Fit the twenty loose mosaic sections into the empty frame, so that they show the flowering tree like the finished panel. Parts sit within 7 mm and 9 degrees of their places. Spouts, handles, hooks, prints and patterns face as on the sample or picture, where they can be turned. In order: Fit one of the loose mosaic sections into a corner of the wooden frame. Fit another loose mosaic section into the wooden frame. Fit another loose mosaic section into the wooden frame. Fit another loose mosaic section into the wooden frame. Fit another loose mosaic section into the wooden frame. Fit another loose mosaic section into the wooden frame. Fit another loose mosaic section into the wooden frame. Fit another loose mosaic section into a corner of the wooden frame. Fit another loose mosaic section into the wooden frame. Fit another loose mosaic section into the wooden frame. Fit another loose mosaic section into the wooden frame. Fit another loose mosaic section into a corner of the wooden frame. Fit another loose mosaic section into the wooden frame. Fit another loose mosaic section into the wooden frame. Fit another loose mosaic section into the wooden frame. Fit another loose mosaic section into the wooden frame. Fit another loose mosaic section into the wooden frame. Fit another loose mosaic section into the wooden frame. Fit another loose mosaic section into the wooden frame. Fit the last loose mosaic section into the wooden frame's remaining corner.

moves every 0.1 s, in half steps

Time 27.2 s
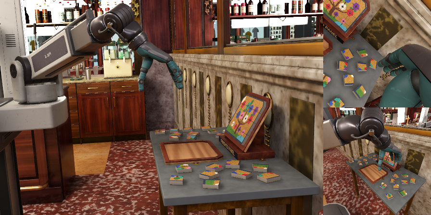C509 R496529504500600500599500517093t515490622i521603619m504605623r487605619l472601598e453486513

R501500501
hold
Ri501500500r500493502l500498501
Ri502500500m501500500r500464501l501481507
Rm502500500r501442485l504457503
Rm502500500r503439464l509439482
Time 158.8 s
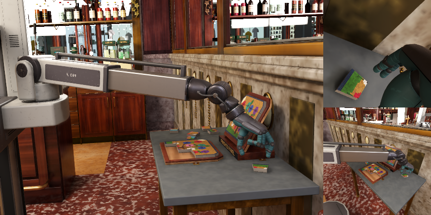C509 R572589518500600500595500468067t515506622i524589623m507589623r491531578l481532570e522536534

R531534520
R531548520i500495500m500495500
R522552514t500502500i500495500m500495500
R509540508500498500500i500495500m500495500
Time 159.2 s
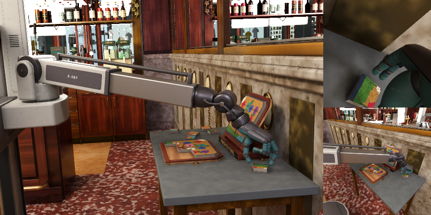C509 R577598521500600500595500468056t515511622i524582623m507583623r491531578l481532570e528544537

R503524503t500502500i500495500m500494500
Rt499503500i500495500m500494500
R500502500t499504500i500495500m500494500
Rt500504500i500495500m500494500
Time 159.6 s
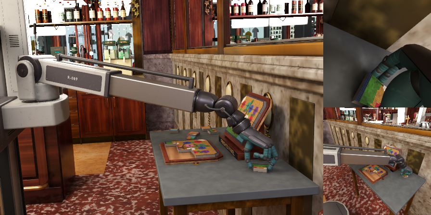C509 R578601522500600500595500469047t515514622i524576623m507575623r491531578l481532570e528547537

Rt500499500i500499500m500494500
Rt500503499i499498500m500497499
Rt501512498i499495499m499495498r500499497l501499498
Rt501520496i499491499m499493497r500499496l502499496
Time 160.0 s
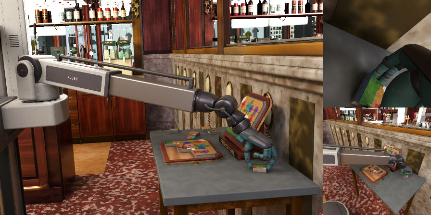C509 R577601522500600500595500469045t515514622i524575623m507573623r491531578l482532570e528547537

Rt501519496m499491497r500499496
Rt501520496i499489499m500490497r500499496l502500496
Rt501519496r500499496l501500496
Rr500499496
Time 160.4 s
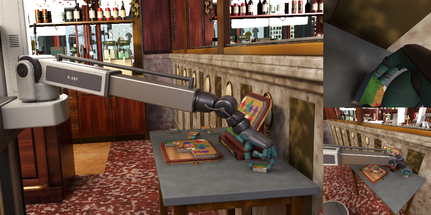C509 R577601522500600500595500468043t515516622i523575623m506573623r492530573l483531563e528547537

Rr500499496l501499496
R501498501r500499496l501500496
R499480501
R492462506500498500500r500499496l500500497
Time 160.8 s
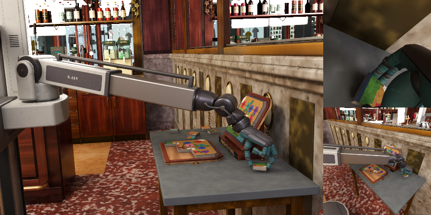C509 R577598522500600500595500469043t515516622i523575623m506573623r492529569l484531559e528546537

R467456521500486500500r500500496
R438462538501474501500
R412476555504464501500r500500497
R401490564504456501500
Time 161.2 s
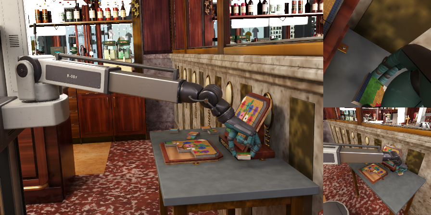C509 R565592529500600501599501485043t515516622i523575623m506573623r492528566l483531557e516539540

R396498570507450501500
R395500572507448501500
R396500573507446501500
R399500576508444500500
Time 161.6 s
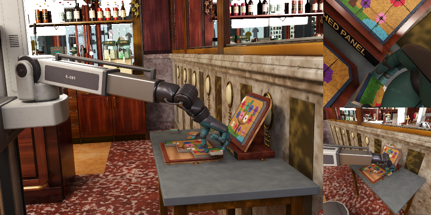C509 R540592546499600505596500527043t515516622i523575623m506573623r492528565l483531557e496538544

R400502577508440500500
R405502578510436498500
R411500581510432498500
R416500581511430497500
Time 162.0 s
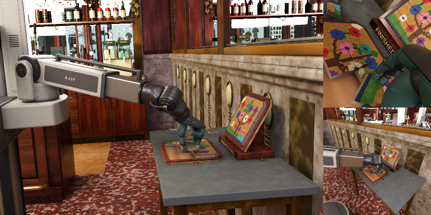C509 R520592563498600509573495568043t515516622i523575623m506573623r492528565l483531557e483539548

R426502579511430497500
R437502575511430497500
R451504572513428495500
R461506570513430495500
